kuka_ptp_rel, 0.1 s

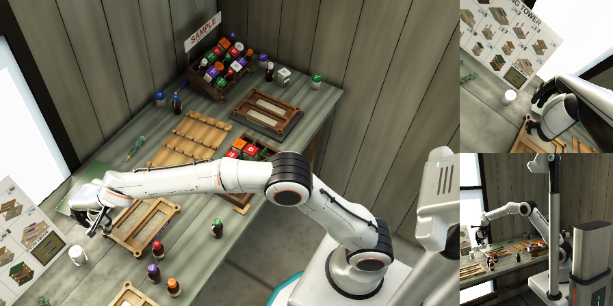R joints -28 35 73 -34 46 24, 754 329 125, -1 -1 -100, 100 8 -1, 46, tips 21 33 176, 34 100 178, 9 100 178, -14 57 94, -31 56 84. Torso joints 447. Base. Camera 60 653 1288, 35 -52 -78, -83 -55 -1

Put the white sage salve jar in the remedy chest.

PTP_REL {A1 -1.26, A2 3.37, A3 -5.40, A4 -0.72, A5 2.82, A6 -0.60}
GRIP(46.1)
